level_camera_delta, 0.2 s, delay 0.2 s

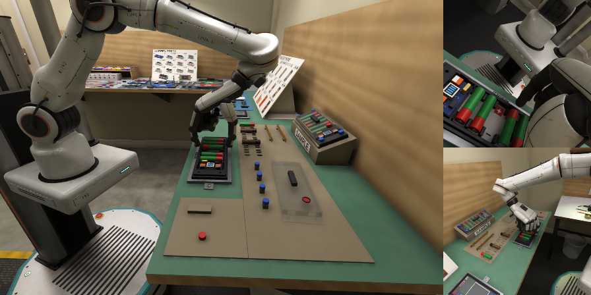R -25 281 580, 0 100 -1, -100 0 4, 54, tips 21 14 177, 21 117 178, 9 62 102, -14 57 89, -31 57 80. Base. Camera 1143, 0 46 89, 100 -1 0

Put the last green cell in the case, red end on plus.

R507479510501484500498t500502500i500501500m500499502r500500505l500500504 B500500500
